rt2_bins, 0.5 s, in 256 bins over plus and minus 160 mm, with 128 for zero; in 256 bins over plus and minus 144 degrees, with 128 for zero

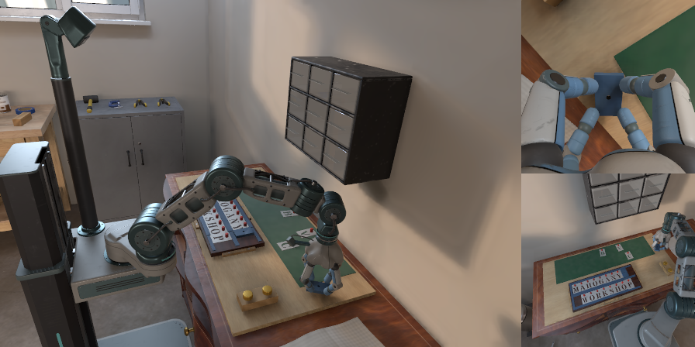R 574 -346 51, 0 0 -100, 98 21 0, 45, tips 0 -31 156, 34 0 156, 0 33 156, -33 0 156. Base. Camera 91 -989 775, 36 83 -43, 93 -37 4

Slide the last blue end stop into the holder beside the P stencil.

0 88 185 152 128 128 134 207 128 128 128 128 128 128 128 128 128 128 128 128 128 128 128
